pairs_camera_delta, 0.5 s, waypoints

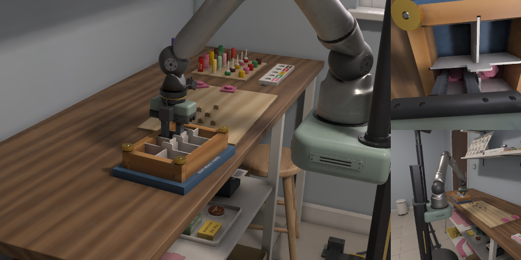R -60 38 1579, -4 93 36, 89 19 -41, 27. Base. Camera 639, 4 -93 -36

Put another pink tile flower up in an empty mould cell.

position x=+0 y=+2 z=+1 grip=+15
